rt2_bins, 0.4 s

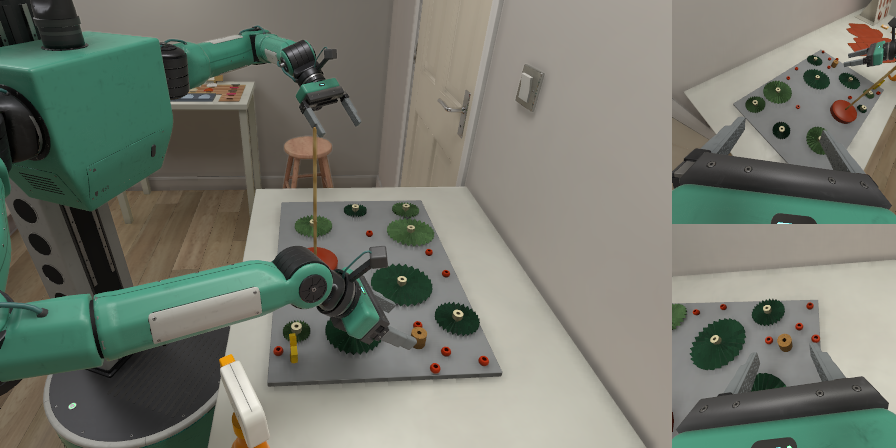R 778 -159 73, 62 44 -65, 57 -82 0, 74. L 521 304 220, 67 -38 -64, -50 -87 -1, 110. Base. Camera 829 -668 591, -25 80 -55, 95 32 2

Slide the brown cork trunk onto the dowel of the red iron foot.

0 128 128 128 128 127 128 97 128 128 128 128 128 128 0 128 128 128
